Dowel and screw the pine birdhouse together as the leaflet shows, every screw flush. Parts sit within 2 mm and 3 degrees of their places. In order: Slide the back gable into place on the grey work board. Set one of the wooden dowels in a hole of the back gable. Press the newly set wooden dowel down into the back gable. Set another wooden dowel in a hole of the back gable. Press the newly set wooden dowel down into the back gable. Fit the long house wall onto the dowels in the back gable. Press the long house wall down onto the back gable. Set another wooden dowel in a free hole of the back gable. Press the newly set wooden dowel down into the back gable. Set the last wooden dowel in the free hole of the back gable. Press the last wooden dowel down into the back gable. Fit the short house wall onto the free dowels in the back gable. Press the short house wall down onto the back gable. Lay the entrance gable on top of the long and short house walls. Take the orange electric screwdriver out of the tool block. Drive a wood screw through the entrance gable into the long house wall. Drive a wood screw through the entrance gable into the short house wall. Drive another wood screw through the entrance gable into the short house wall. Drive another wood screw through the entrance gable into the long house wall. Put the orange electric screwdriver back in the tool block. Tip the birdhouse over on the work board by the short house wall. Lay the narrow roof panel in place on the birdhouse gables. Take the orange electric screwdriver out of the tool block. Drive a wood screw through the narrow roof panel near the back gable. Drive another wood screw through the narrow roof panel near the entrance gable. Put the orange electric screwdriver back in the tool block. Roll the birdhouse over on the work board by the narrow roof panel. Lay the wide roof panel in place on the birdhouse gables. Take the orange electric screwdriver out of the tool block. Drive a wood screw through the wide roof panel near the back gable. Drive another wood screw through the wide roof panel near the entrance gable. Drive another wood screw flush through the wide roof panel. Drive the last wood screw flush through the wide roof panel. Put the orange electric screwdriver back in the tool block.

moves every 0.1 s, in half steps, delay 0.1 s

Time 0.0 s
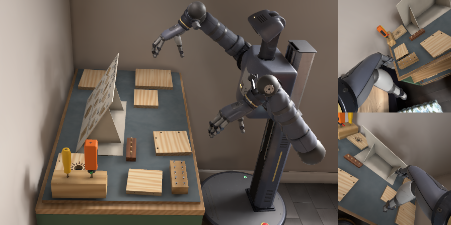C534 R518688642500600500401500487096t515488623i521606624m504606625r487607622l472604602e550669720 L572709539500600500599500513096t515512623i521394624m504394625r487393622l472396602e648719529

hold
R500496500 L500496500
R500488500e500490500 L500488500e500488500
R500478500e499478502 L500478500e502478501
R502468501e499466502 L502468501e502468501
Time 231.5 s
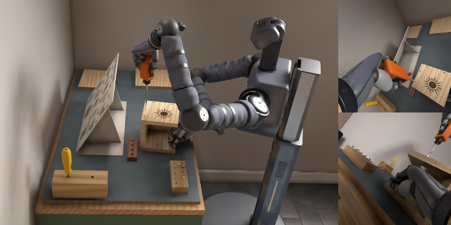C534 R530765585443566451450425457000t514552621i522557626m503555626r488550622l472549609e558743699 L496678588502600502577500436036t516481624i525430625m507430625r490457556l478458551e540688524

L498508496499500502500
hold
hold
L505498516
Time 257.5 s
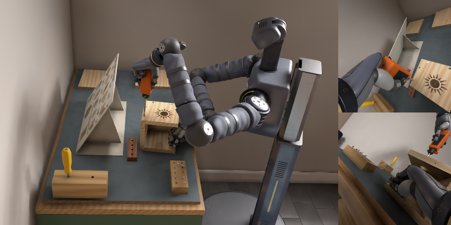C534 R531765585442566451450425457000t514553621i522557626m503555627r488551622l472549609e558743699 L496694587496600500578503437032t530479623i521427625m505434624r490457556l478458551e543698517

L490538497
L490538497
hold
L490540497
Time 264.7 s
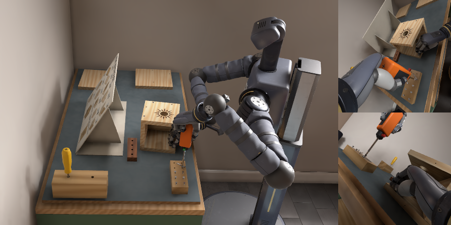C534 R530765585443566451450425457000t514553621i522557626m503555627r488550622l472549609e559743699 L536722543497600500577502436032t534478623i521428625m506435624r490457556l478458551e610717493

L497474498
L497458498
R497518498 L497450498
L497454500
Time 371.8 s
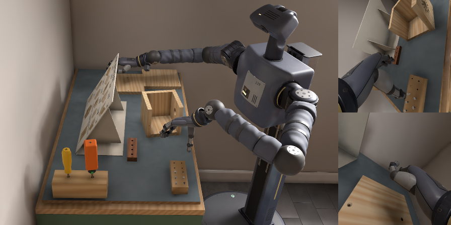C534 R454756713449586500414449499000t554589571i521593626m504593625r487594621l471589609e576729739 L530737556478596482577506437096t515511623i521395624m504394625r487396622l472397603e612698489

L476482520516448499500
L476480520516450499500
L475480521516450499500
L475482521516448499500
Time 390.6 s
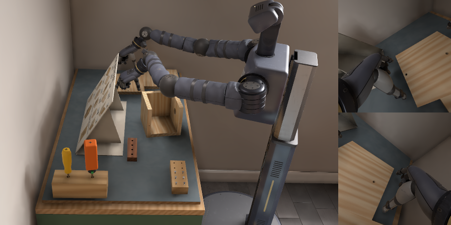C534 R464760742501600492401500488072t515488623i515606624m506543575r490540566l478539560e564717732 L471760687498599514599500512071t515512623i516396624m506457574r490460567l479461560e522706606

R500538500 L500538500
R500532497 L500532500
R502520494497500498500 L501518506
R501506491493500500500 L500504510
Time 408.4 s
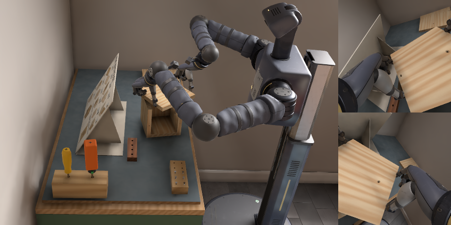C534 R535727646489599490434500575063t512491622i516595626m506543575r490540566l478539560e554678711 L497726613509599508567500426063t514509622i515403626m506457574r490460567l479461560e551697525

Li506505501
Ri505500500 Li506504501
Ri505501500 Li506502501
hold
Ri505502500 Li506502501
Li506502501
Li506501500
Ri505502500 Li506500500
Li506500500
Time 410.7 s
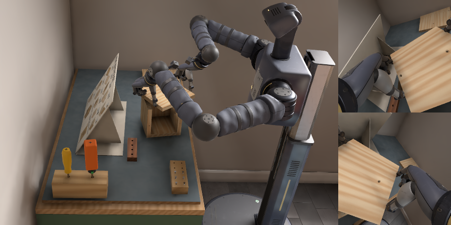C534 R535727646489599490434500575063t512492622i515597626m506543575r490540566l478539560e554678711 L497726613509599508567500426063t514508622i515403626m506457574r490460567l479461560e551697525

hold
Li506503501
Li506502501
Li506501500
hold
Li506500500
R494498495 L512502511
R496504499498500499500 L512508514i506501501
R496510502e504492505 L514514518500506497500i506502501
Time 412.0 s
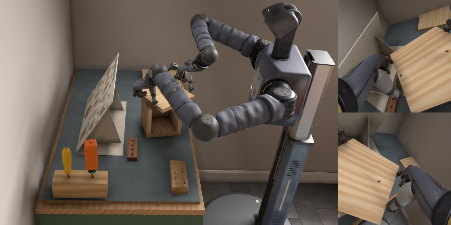C534 R536729647490599490435501576063t512492622i516597626m506543575r490540566l478539560e555676712 L498729614511599508567499426063t514508622i516402626m506457574r490460567l479461560e551698526

R509468519502486501500i503501500e529452528 L498470472502492501500t500502501i503503501
R490460520500476500500t498497501i497505499e534470545 L511454478502482501500t498503501i497494499
R472472529500458500500t497496500i495506498e544496569 L529468474500464500500t497504500i494491497
R455488534500446500500t497497500i495506498e552516582 L544488470498448499500i494491497
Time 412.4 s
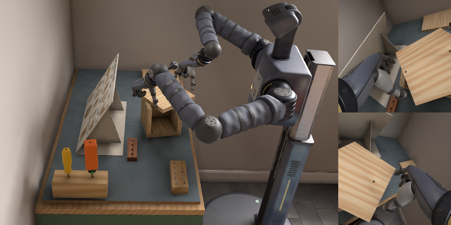C534 R537724650491599490426500568066t518491623i520600626m506543575r490540566l478539560e561668718 L498724609510599511572501431065t517510623i521404627m506457574r490460567l479461560e553696522

R445496532500440500500 L553496471498440499500i497495498
R442500525500438500500 L558498475500436500500
R441500517500438500500 L560498482500436500500
R437500509499438502500 L561500490501436498500
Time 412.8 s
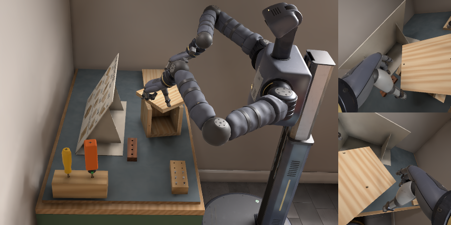C534 R526722657497599487404501530071t515488623i515605624m506543575r490540566l478539560e572673734 L509722602504599514595500468071t515512623i515394624m506457574r490460567l479461560e558693514

R436500500499438502500e515524521 L563500499500438497500
R437502494499438502500e503516507 L563502506498438499500
R438502487500436500500 L563500516498436499500e460454565
R441502479500438500500 L561502522500438497500e463428575
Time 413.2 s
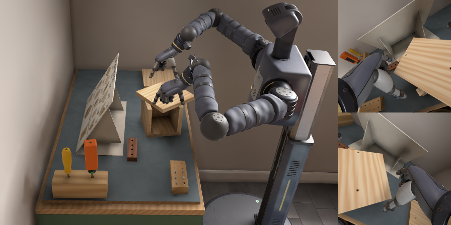C534 R513722657503599487402500482072t515488623i515606624m506543575r490540566l478539560e575678739 L522722601497599515599501516071t515512623i515394624m506457574r490460567l479461560e555690519

R445504477497442500500 L556502525500440497500e469420584
R453508476497448500500 L548506525498446496500e477424587
R468518477499460502500 L535516523497458498500e483446572
R485526479500474503500 L520526520498472499500e490466555
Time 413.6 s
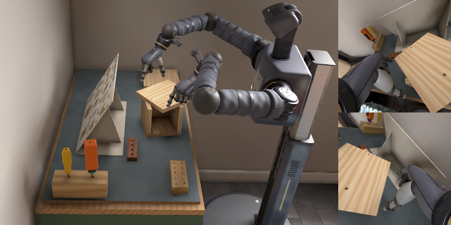C534 R501723653509599489419501442072t515488623i515606624m506543575r490540566l478539560e568682733 L534723606492599512582500557071t515512623i515394624m506457574r490460567l479461560e548674536

R499532484502488501500 L504532515e497476535
R505528489 L495530511e500482520
R506518495 L496516505e500492510
L499504502
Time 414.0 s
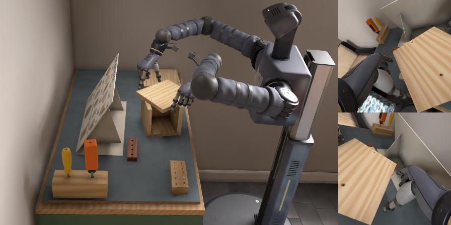C534 R499729649510599490426501433072t515488623i515606624m506543575r490540566l478539560e565686730 L536730610490599511574500567072t515512623i515394624m506457574r490460567l479461560e547668544

hold
hold
hold
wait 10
R505500496 L498500506e501492506
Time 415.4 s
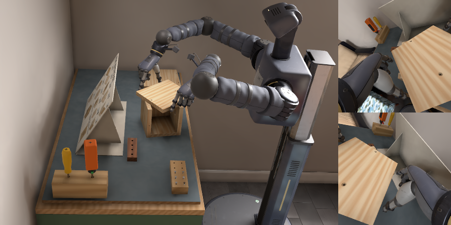C534 R500730649509599490426500433072t515488623i515606624m506543575r490540566l478539560e565686731 L536730610491599511574500567072t515512623i515394624m506457574r490460567l479461560e547668545

R509500491 L495500511500498500500e502484514
R510498490 L492498511e502482514
R510498490 L492498511e503482512
R511500488 L490500510e503482512
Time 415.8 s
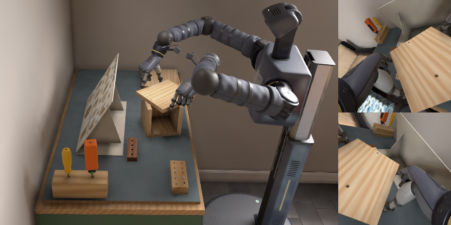C534 R501730648509599490426500433072t515488623i515606624m506543575r490540566l478539560e565686731 L534730612491599510574500568071t514512623i515394624m506457574r490460567l479461560e547665547

R514498488 L490498510500502500500e505482511
R513490492498504499500 L488490506500506500500e509478501
R514482498498510499500t506500501i504500501 L487482501502512501500t506500501e515476486
R520484502500522500500t507499501i505500501 L482482494502524501500t508500501i505500501e516486465
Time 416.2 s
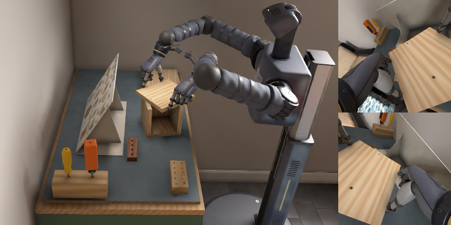C534 R503728648509599490423500436071t510488622i511606623m506543575r490540566l478539560e566684731 L532729612492599510576500565071t509512622i512395623m506457574r490460567l479461560e550660547

R531492505500532500500t509500501i506500501 L477488488502536501500t509500501i506500501e514502446
R535496506497538500500t510500501i507500501 L471494486502542501500t510500501e516510437
R535498503498540499500t511499500 L467498488502544501500t511500501i507501501e513526438
R532500501500536500500t512500500i508500501 L467498494502540501500t512500501i507501501e511530444
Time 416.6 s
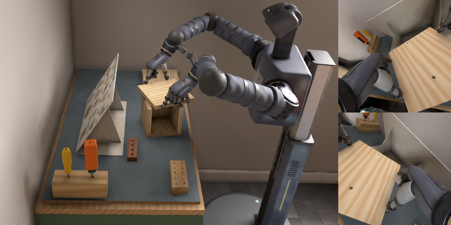C534 R508727651506599488409500458071t511488623i512606623m506543575r490540566l478539560e570682735 L528728609495599512590499544072t510512622i512394623m506457574r490460567l479461560e552660538

R528502498499530502500 L472500497503534502500t513500501i508501501
R522510494498518499500t513500501i508499501 L483508503503524502500t513500501i508501501
R514516491498508499500 L493516507502512501500t514500501i508501501
R507512493t513500501 L498510506t514499501i508501501
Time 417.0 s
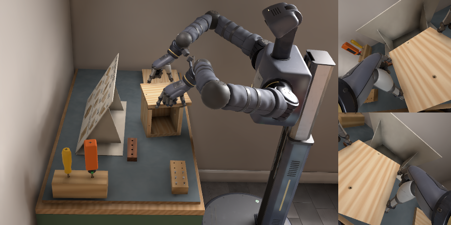C534 R512729652503599487403500477072t512488623i514606624m506543575r490540566l478539560e572680737 L523729607497599513597499525071t512512623i514394623m506457574r490460567l479461560e555666528

R505504496i507500501 L500502503
R502502497t513501501 L502502501t514498501i507502501
R501502498 L501500498i505504501
R502502501 L501500498i504505501
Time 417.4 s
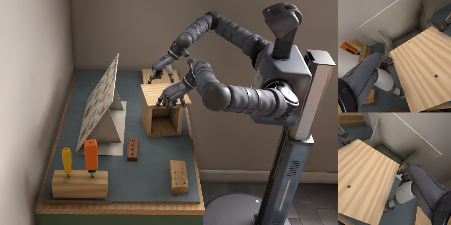C534 R512730653503599487403500477072t516487623i518606624m506543575r490540566l478539560e572681737 L523730606497599514597500524072t517513623i518395624m506457574r490460567l479461560e555667526

R500502503 L502500497i503506502
R499500504t507501500 L504500495t507498500i502506502
R499500504t505501500 L502500494t505498500i501506502
R500500503t502501500i500499500 Lt502499500i497504501
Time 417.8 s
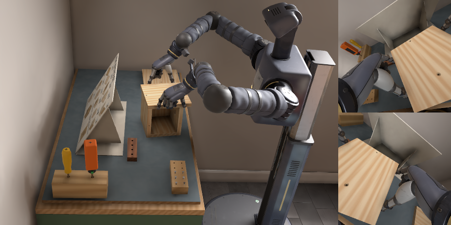C534 R511730655503599486403500476072t522488623i521606624m506543575r490540566l478539560e573681738 L524730604497599514597500523068t522512623i521401626m506457574r490460567l479461560e556667524

Ri495500500 Li495495499
Rt499500500 Lt499500500i495491498
Ri495501499 Lt499500500
Rt498499500i498500500 Lt498500500
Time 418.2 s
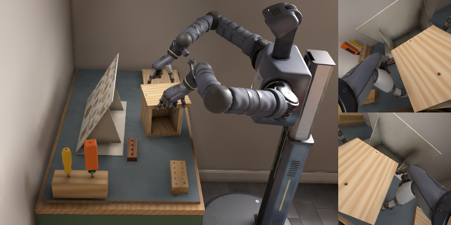C534 R512730655503599486403500476071t522488623i517606624m506543575r490540566l478539560e574682739 L524730604497599514597500523070t521512623i516397625m506457574r490460567l479461560e556668524

Rt495500500 Lt497500500i499498499
Rt494500500 Lt495500500
hold
Lt497501500
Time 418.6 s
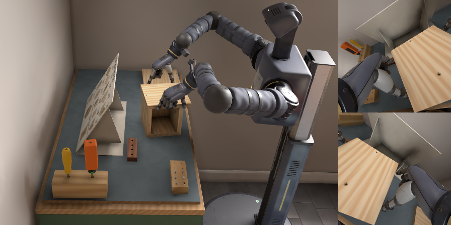C534 R512730655503599486403500476071t517488623i515606624m506543575r490540566l478539560e574682738 L524730604497599514597500524069t517512623i515397625m506457574r490460567l479461560e556668524

hold
Lt499500500
hold
R500500497
R500498493 L497498508
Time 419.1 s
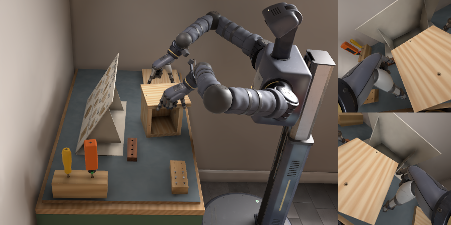C534 R511730655503599486403500476071t515488623i515605624m506543575r490540566l478539560e574681738 L524730604497599514597500524070t515512623i515398625m506457574r490460567l479461560e556668524

R501498491 L493498513500502500500
R501500491 L495500511
R501500491 L497500508
Li500496499
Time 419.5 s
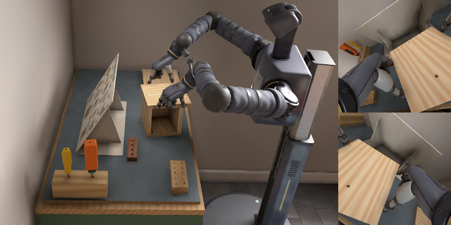C534 R512730653503599486403500477071t515488623i515605624m506543575r490540566l478539560e572681737 L523730606497599514597500523070t515512623i515398625m506457574r490460567l479461560e555667526

R502500497500500500500 L500500503
L503500502t502500500i501495498
Lt503500500i502497499
R504500498t503499500i502500500 L503500502
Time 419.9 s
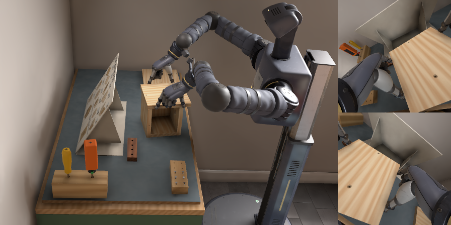C534 R512730653503599487403500477071t514488623i514606624m506543575r490540566l478539560e572681737 L523730607497599514597500523071t513511623i514394623m506457574r490460567l479461560e555667526

hold
Lt504501500
L502498501t504501500
R502500501t503500500i502503499 L501498498500498500500i502500500
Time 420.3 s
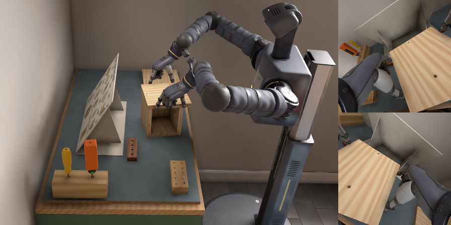C534 R512730653503599487403500477071t514487623i514603624m506543575r490540566l478539560e572681737 L523730607497599514597500523071t513512623i515393623m506457574r490460567l479461560e555667526

R500500503 L504500495t504501500
R500500507i502504499 L503500492t504501500
R499498509i501505498 L501500491i500501501
Rt500501500i499503499 L502500494t501500500i499501501
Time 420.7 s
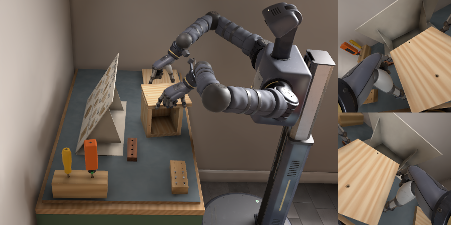C534 R512730654503599486403500477071t517487623i517604624m506543575r490540566l478539560e573682738 L524730605497599514597500524073t517513623i517393623m506457574r490460567l479461560e556668525

Rt499500500 Lt498499500
Rt498500500 Lt497499500
hold
hold
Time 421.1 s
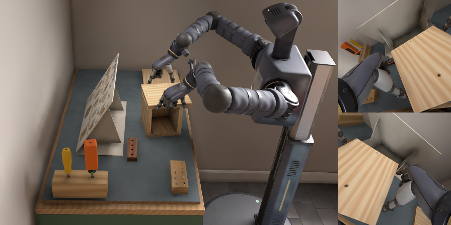C534 R512730655503599486403500477072t516488623i515606624m506543575r490540566l478539560e573682738 L524730605497599514597500524071t516513623i516395624m506457574r490460567l479461560e556668524

R502500497 L499498504
R503500492 L499498509
R501500491 L499500512
R503500492 L499502509e497494508
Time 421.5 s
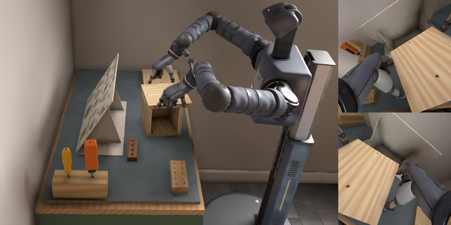C534 R512730654503599486403500477072t515488623i515606624m506543575r490540566l478539560e573681738 L524730606497599514597500524071t515512623i516396624m506457574r490460567l479461560e555667525

L499500504
R501500496i501499500
Rt502500500 Li501498499
R498500496 L498500499t503500500
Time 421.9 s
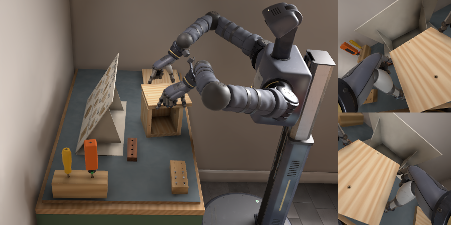C534 R512730653503599487403500477072t513487623i514605624m506543575r490540566l478539560e572681737 L524730607497599514597500524071t513512623i515396624m506457574r490460567l479461560e555667527

R499500494t503501500 Li501497499
R499500494 L497500500
Rt504501501 Lt503499500i501495498
Ri502501500 L500498500
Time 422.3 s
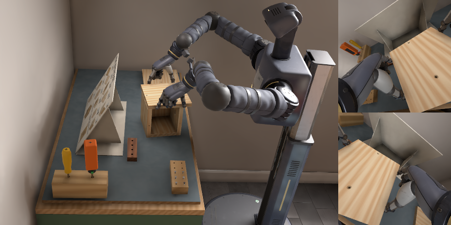C534 R512730653503599487403500477072t513488622i515605623m506543575r490540566l478539560e572681737 L523730606497599514597500524071t514512622i515396624m506457574r490460567l479461560e555667526

R500500500t505501501 L501498498t504499500
R500500503t505502500 L501500496i502496499
R500500507i501499500 L501500491t504499500i502495498
R499500509t503501500i500498501 L501498491t503498500
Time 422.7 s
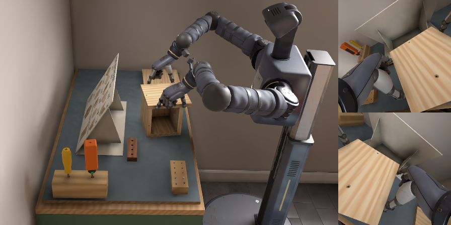C534 R512730654503599487403500477071t516488623i516606623m506543575r490540566l478539560e572682737 L523730606497599514597500524070t516511622i516395624m506457574r490460567l479461560e555667526

Ri499500501 L502498494t501498501i499500500
Rt498499500 Lt498501501
Rt497499500
Lt498502500
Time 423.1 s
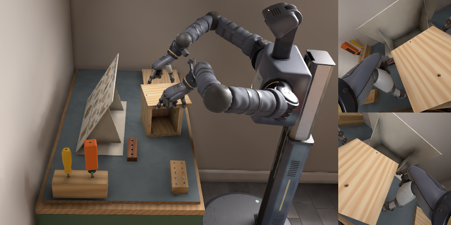C534 R511730654503599486403500477070t517488623i516605624m506543575r490540566l478539560e573682738 L524730605497599514597500524070t517511623i515394624m506457574r490460567l479461560e556667524

hold
hold
R499494504 L501496496
R497488510 L503490490
R496478512 L504478488
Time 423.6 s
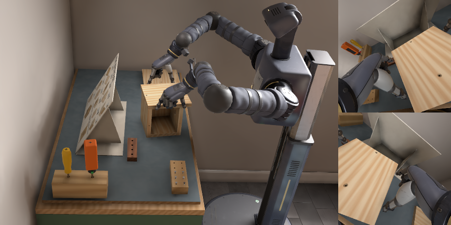C534 R511729655503599486403500477071t515488623i515604624m506543575r490540566l478539560e573682738 L524729604497599514597500524072t516512623i515394624m506457574r490460567l479461560e556667524

R498466513 L504466488
R499458512e511478505 L504460488
R499456509 L503456490
R498460506 L501460491
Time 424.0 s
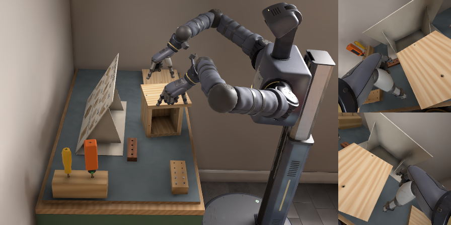C534 R511722658503599486403500477071t515488623i515604624m506543575r490540566l478539560e575679739 L524722601497599514597500524072t516512623i515394624m506457574r490460567l479461560e559665521

R498470506 L502470494e513484492
R499484504 L502484497e510486497
L500494500
hold
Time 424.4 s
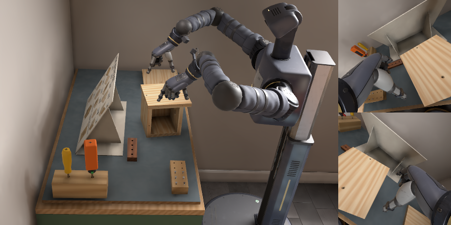C534 R510716659503599486403500477071t515488623i515604624m506543575r490540566l478539560e576676740 L525716600497599514597500524072t516512623i515394624m506457574r490460567l479461560e562661519

hold
hold
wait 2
B507500500
B518500500
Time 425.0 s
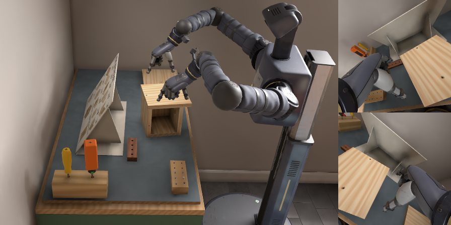C534 R510716659503599486403500477071t515488623i515604624m506543575r490540566l478539560e576676740 L525716600497599514597500524072t516512623i515394624m506457574r490460567l479461560e562661519

B523500499
B516500497
hold
hold
